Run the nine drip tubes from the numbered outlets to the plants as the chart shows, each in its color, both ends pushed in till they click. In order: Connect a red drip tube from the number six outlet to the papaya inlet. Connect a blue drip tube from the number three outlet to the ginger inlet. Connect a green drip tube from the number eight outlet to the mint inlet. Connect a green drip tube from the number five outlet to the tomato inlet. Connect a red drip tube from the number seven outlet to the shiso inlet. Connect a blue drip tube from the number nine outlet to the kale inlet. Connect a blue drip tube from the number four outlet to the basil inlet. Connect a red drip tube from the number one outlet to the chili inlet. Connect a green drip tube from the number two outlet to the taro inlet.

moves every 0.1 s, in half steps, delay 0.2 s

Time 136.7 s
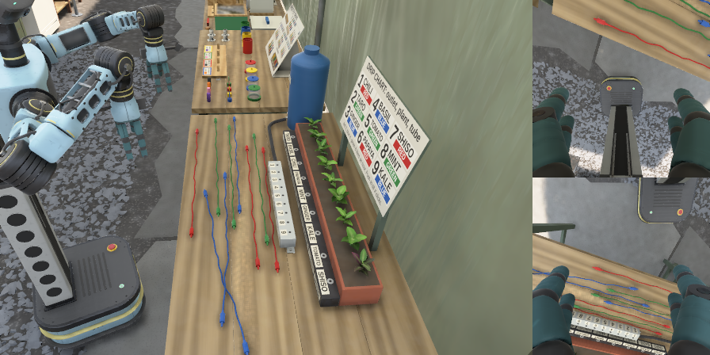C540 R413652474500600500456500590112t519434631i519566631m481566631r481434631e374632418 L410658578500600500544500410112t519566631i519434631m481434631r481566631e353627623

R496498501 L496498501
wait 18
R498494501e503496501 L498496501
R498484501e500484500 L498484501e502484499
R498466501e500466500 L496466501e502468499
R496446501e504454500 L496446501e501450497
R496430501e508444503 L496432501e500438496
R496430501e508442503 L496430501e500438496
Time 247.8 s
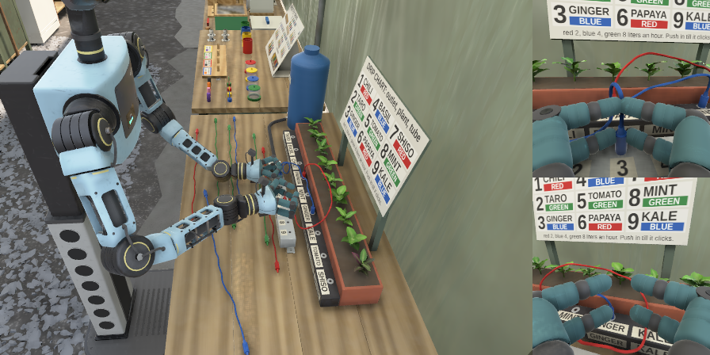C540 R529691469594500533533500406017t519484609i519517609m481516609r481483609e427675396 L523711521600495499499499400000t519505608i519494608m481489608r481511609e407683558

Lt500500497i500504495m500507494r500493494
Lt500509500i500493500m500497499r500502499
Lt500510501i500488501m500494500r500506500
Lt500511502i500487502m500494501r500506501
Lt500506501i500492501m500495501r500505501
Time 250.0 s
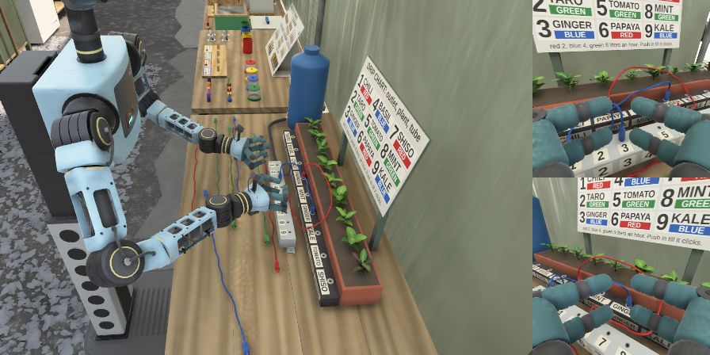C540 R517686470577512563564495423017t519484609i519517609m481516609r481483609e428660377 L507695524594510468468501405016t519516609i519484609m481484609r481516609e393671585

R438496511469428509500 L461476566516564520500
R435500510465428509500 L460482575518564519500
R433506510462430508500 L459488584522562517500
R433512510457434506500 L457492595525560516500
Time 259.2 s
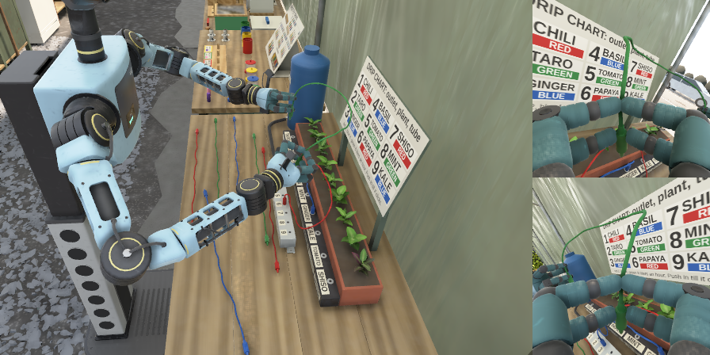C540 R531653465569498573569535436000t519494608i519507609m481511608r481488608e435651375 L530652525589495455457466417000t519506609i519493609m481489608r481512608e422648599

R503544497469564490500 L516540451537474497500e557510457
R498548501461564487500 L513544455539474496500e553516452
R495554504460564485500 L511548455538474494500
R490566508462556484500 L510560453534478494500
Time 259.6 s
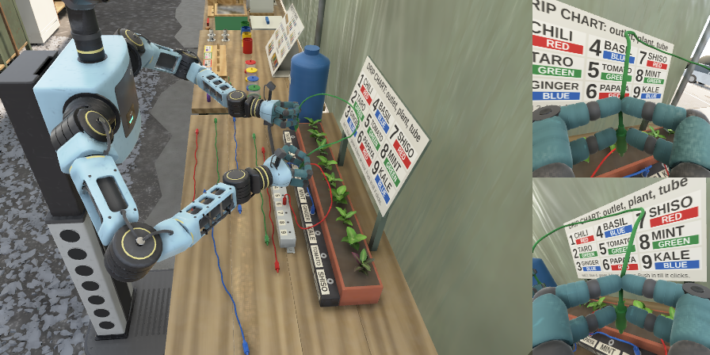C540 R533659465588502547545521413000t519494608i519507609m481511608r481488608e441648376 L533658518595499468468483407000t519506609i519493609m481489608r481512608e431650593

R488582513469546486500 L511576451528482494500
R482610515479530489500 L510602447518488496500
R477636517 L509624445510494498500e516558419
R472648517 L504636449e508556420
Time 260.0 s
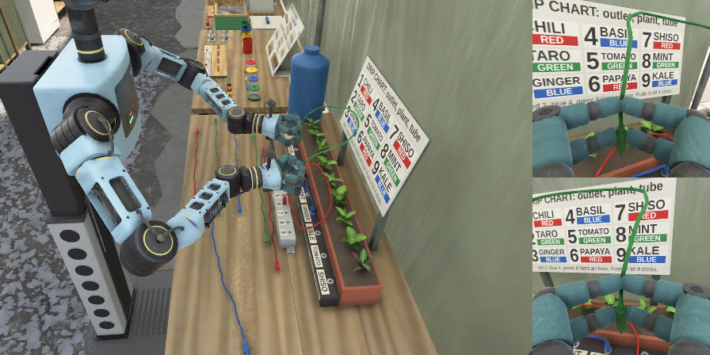C540 R532671465598501522522502402000t519494608i519507609m481511608r481488608e444657386 L536669511598501478478499402000t519506609i519493609m481489608r481512608e436656583

R470646518 L503636458e506548425
R475632514 L501622470e502540433
R481614512 L503602480e503530441
R486588508 L504580488e503520452
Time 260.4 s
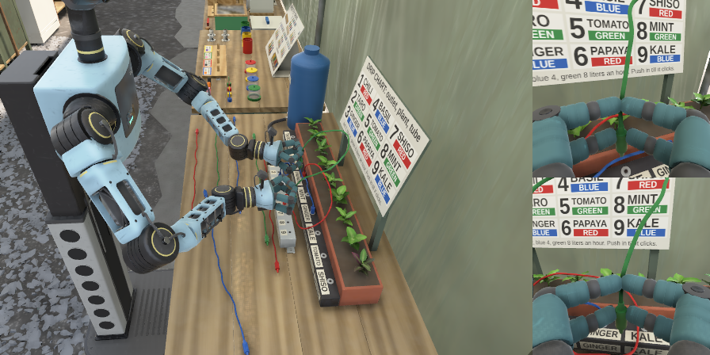C540 R529693468598500519519499402000t519494608i519507609m481511608r481488608e441666394 L537689504598500479479501402000t519506609i519493609m481489608r481512608e437664571

R491566504 L508562493e506514459
R493540503 L517550494e512508457
R496522501 L529544493
L538534492
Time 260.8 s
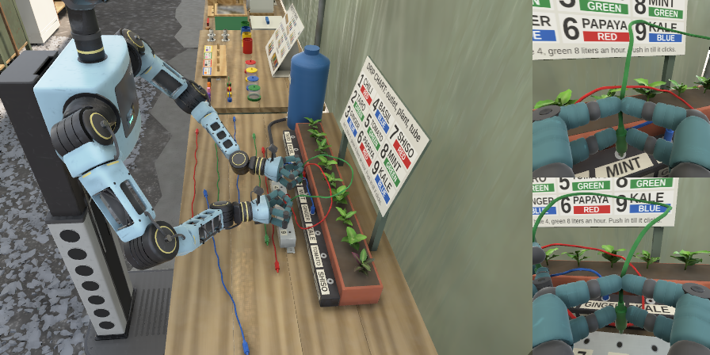C540 R527705468598500519519499402000t519494608i519507609m481511608r481488608e440670399 L538701502598500479479501402000t519506609i519493609m481489608r481512608e438667564

L540524493
L528512496
hold
hold
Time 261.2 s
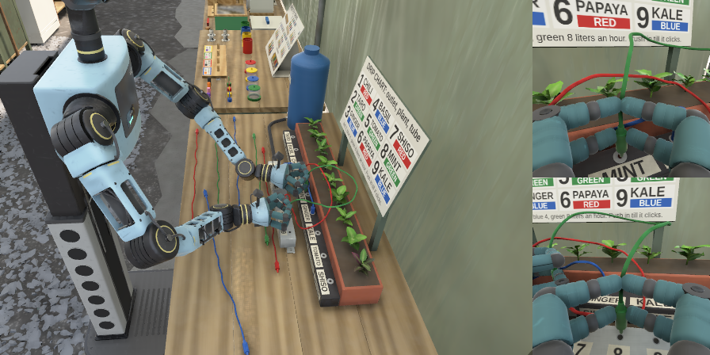C540 R527706469598500519519500402000t519494608i519507609m481511608r481488608e440670399 L545705501598500479479501402000t519506609i519493609m481489608r481512608e441667556

hold
hold
hold
hold
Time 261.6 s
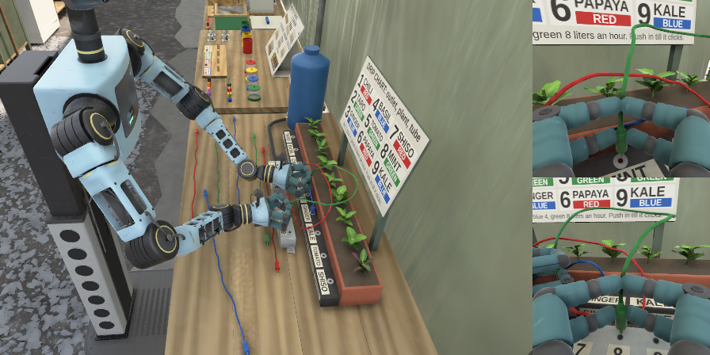C540 R527706469598500519519499402000t519494608i519507609m481511608r481488608e440670399 L545706501598501479479501402000t519506609i519493609m481489608r481512608e441666556

R498498501
L498500501
hold
hold
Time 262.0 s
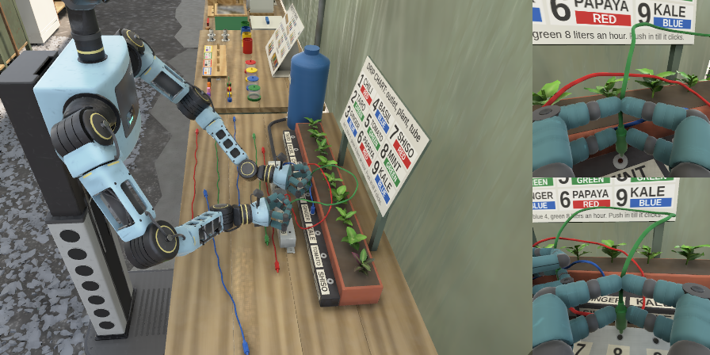C540 R527706469598500519519499402000t519494608i519507609m481511608r481488608e440670399 L545706501598501479479501402000t519506609i519493609m481489608r481512608e441666556

L498498501
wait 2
R497504503 L497502503
R497508503500502500500 L497508503502500499500
R497510503 L496510501
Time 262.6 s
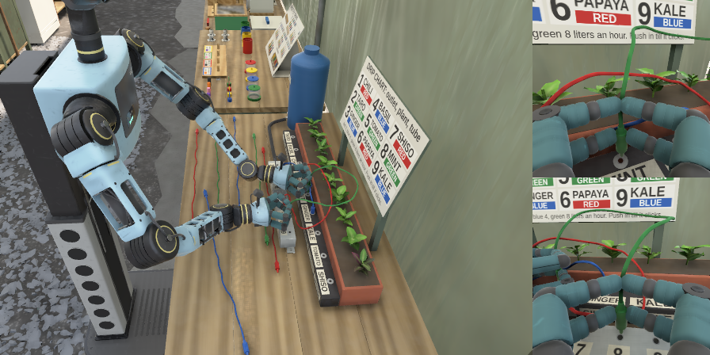C540 R527706469598500519519499402000t519494608i519507609m481511608r481488608e440670399 L545706501598501479479501402000t519506609i519493609m481489608r481512608e441666556

R496508501 L496510501
R498508501 L498510501
R498510501 L498510501
R500512500 L500510500
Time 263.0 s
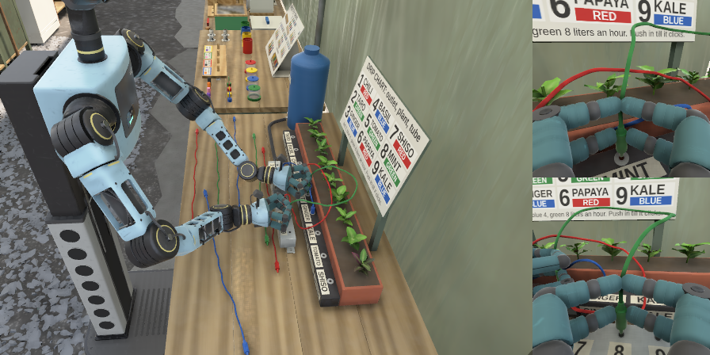C540 R527708469598500518518500402000t519494608i519507609m481511608r481488608e440671401 L545707501598501479479502402000t519506609i519493609m481489608r481512608e441667555

R498512501 L500510500
L498508501
R498506501
hold
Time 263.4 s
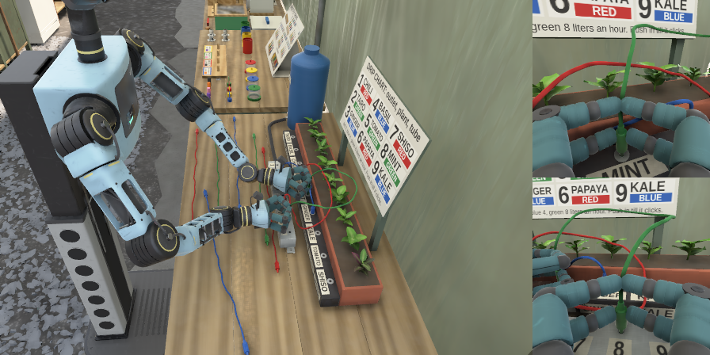C540 R527709469598500518518500402000t519494608i519507609m481511608r481488608e440671402 L545709501598501479479502402000t519506609i519493609m481489608r481512608e441667553

hold
hold
hold
hold
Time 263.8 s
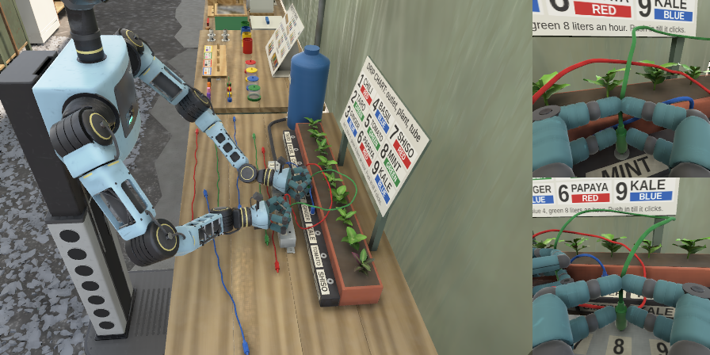C540 R527710469598500518518500402000t519494608i519507609m481511608r481488608e440671402 L545710501598501479479502402000t519506609i519493609m481489608r481512608e441667552

R498502501t500506496i500491493m500491494r500509494 L498500501t500494495i500510493m500509494r500491494
R498504501t500509493i500487488m500486489r500514489 L498502501t500490492i500514488m500514489r500486489
R498506501t500510492i500485486m500485487r500516487 L500504500t500489491i500516486m500516487r500484487
R498508501m500485487 L500506500
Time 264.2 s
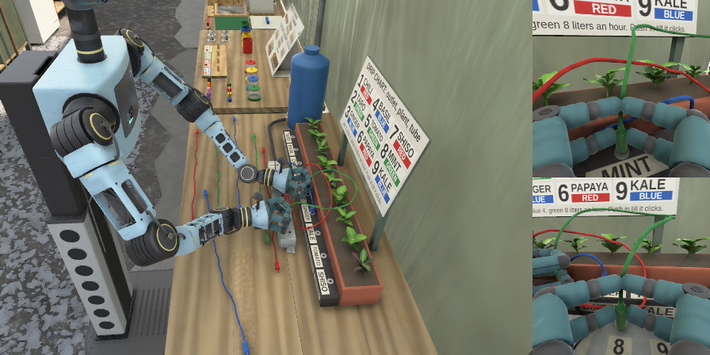C540 R527710469598500518518500402000t519494608i519507609m481511608r481488608e440671402 L545710501598501479479502402000t519506609i519493609m481489608r481512608e441667552

R500510500t500510492i500485486r500516487 L500510500i500516485
R500514500 L498514501
R500516500m500485487 L498516501
R500518500 L498518501
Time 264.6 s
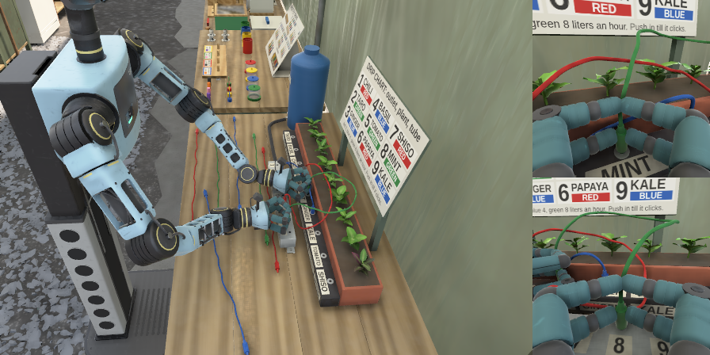C540 R527711469598500518518499402000t519495608i519507608m481511608r481489608e440671403 L545710501598501479479502402000t519506609i519494609m481489608r481511608e442667551

hold
R497510499
R497510499
hold
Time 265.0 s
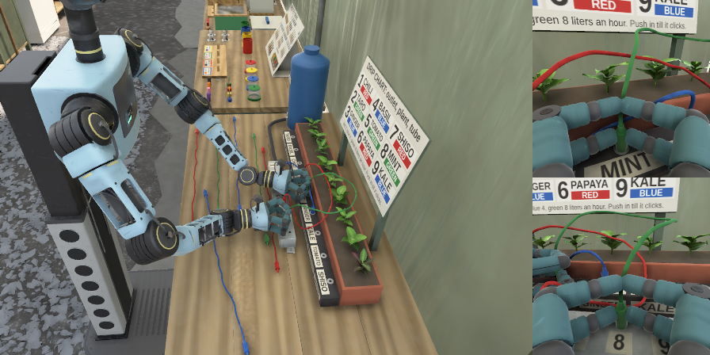C540 R527712469598500518518500402000t519495608i519507608m481511608r481489608e440672404 L545712501598501479479502402000t519506609i519494609m481489608r481511608e442667550

hold
R498502501 L498502501
R498498501 L498496501
R498496501 L498494501
hold
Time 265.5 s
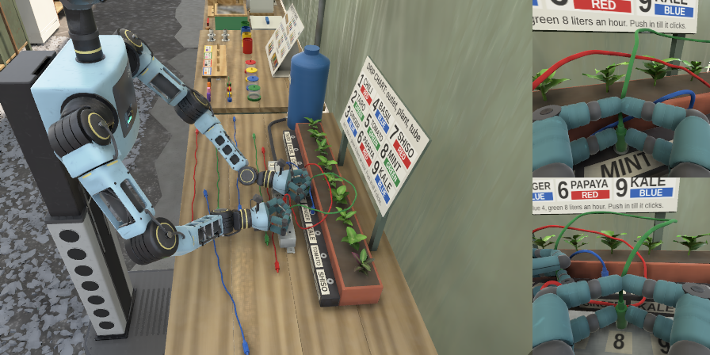C540 R527712469598500518518500402000t519495608i519507608m481511608r481489608e440672403 L545712501598501479479502402000t519506609i519494609m481489608r481511608e442667550

hold
hold
L498496501499500498500
hold
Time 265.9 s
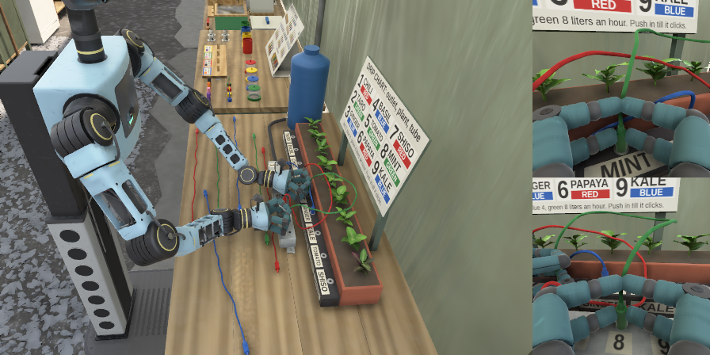C540 R527712469598501518518500402000t519495608i519507608m481511608r481489608e439672403 L545711501598501479479502402000t519506609i519494609m481489608r481511608e441667551

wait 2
L498496501i500516486
Rt500505495i500490491m500489492r500511491 Lt500494494i500510490m500511491r500489491
Rt500495499i500501497m500499497r500501497 Lt500504498i500498497m500501497r500499497
Rt500490501i500510501m500506501r500494501 Lt500510500i500490500m500494501r500506501
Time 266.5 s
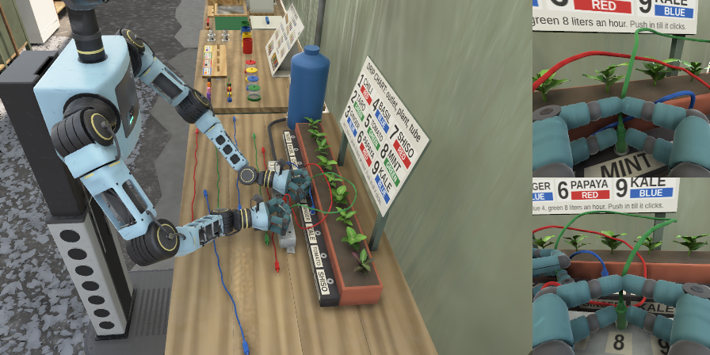C540 R527712469598500518518500402000t519495608i519507608m481511608r481489608e439672403 L545711501598501479479502402000t519506609i519494609m481489608r481511608e441667551

Rt500488502i500512501m500507501r500494501 Lt500511501i500488501m500493501r500507501
Rt500491502i500510502m500507502r500494501 Lt500510502i500490502m500493502r500506502
Rt500496501i500504501m500503501r500497501 Lt500504501i500495501m500496501r500503501
Ri500501500 Li500499500m500499500
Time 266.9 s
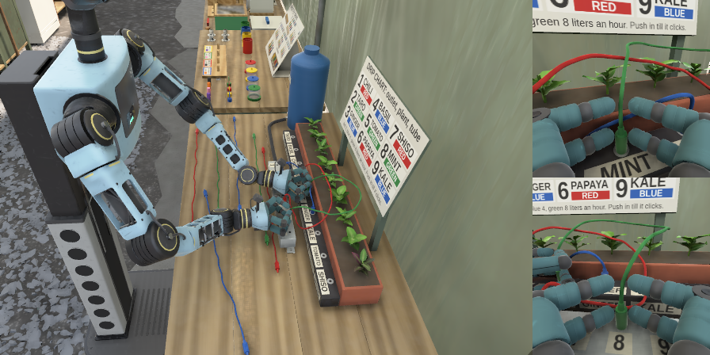C540 R527711469598500518518500402017t519483609i519517609m481517609r481483609e439672403 L545711501598501479479502402017t519517609i519484609m481483609r481517609e441667551

R497498499 L498498501t500499500
R487496499 L494492502
R474490495e498494484 L491480504
R468476495 L486460503
R466460494t500501500i500499500m500499500r500501500 L484442504r500499500e495492553
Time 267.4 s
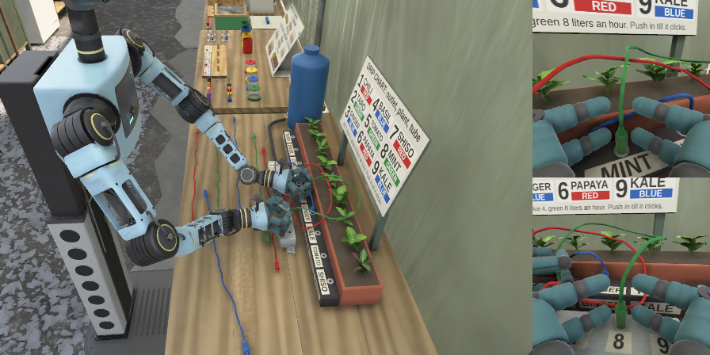C540 R526711469598500518518500402019t519482609i519518609m481518609r481482609e439672402 L545710501598501479479502402019t519518609i519482609m481482609r481518609e441667552

R466452496t500502498i500497498m500496498r500504498 L477438502t500498499i500503499m500503499r500497499
R464450496500498500500t500501500i500499500m500499500r500501500 L472442504500502500500t500499500i500501500m500500501r500499500
R461448500499492498500 L460448507500510506500m500501500
R458444501497484499500 L452448514501524515500
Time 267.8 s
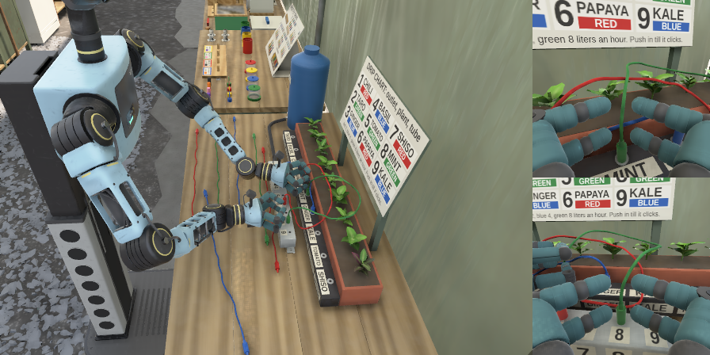C540 R521706468598501518518500402017t519483608i519516608m481516608r481484609e438670398 L543703501598501479479502402017t519517609i519483609m481483609r481517609e440667559

R455440504494472496500 L440446527500542523500
R453440507490462495500 L433446543503556531500
R457444512487452494500 L426450558504564533500
R464452513485448493500 L424456569505568530500
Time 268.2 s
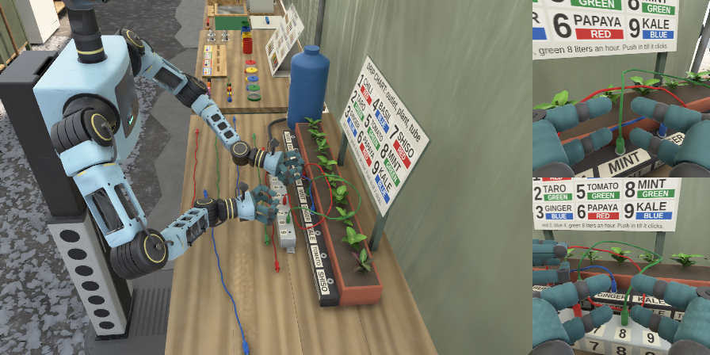C540 R514696468596500530530497405017t519483609i519517609m481517609r481483609e436665387 L534695504592512464463499407017t519516609i519483609m481483609r481517609e435661578

R471462515484446491500 L425468580508564527500
R476472516482444487500 L429478589512560521500
R477482517479442484500e515446466 L429490606519558516500
R478492521474438482500 L429498623524556512500
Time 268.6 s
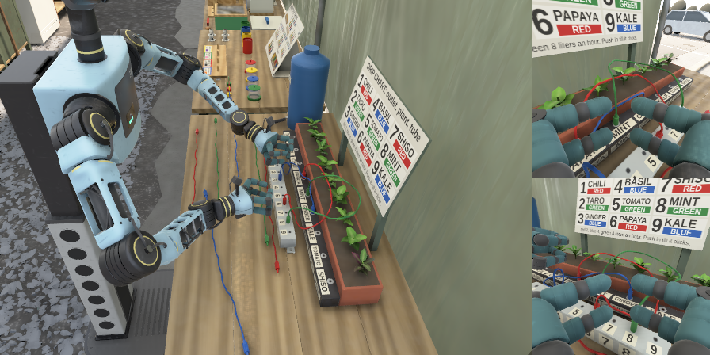C540 R509690471584500554554488417017t519483609i519517609m481517609r481483609e435656378 L523689515573526436435495424017t519516609i519483609m481483609r481517609e426650595

R479504523466436479500 L426506639529554508500
R479514523459438477500 L428514649534550504500
R479526523451442473500 L430524655539546502500
R476534522446450471500 L435532657546540502500
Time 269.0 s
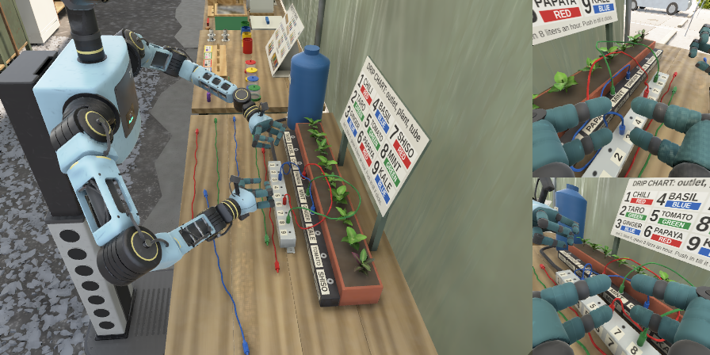C540 R505689476563502578575470441017t519483609i519517609m481517609r481483609e439649375 L512690534551540424417500444017t519516609i519483609m481483609r481517609e414648602

R474544523440458471500 L441542659552534502500
R472548523434466472500 L445548655557530504500
R474550521434476478500 L457550640555524505500
R475546520436484484500 L464548620554518507500e500470511
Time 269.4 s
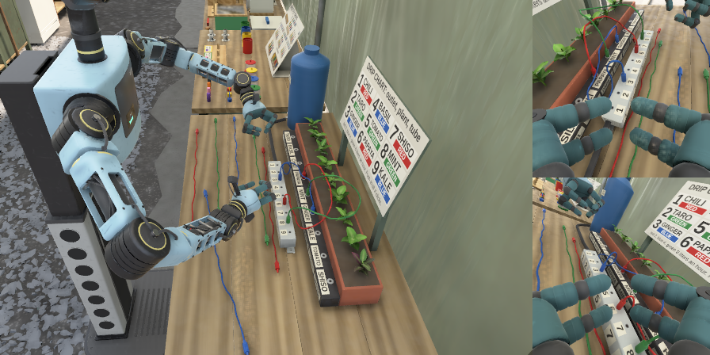C540 R501695480544519588579445472017t519483609i519517609m481517609r481483609e443644376 L502696557537558428408512463017t519516609i519483609m481483609r481517609e409641607

R477546517437490492500 L472548602550514509500e502478506
R479546512435494497500 L477548592551512511500e510484503
R483550506430498503500 L481550586552510512500
R490552502424500509500 L484552581552510514500
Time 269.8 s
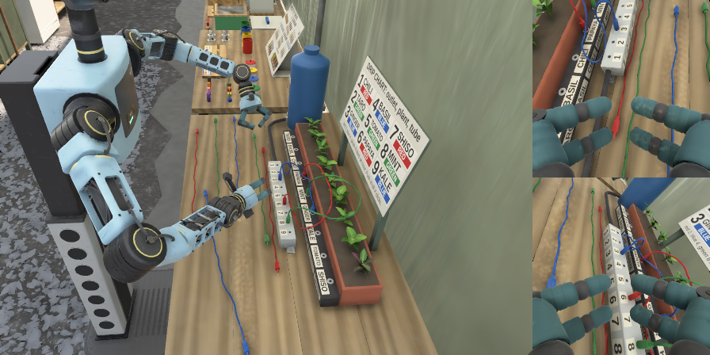C540 R497703483539545580576435500017t519483609i519517609m481517609r481483609e438653377 L497704575528577443404517476017t519516609i519483609m481483609r481517609e409637608

R493552503423500516500 L488552571551508517500
R494550502423496523500 L491550561550508520500
R493548503423494529500 L494548552548506520500
R494546500425490533500 L497546542546506521500
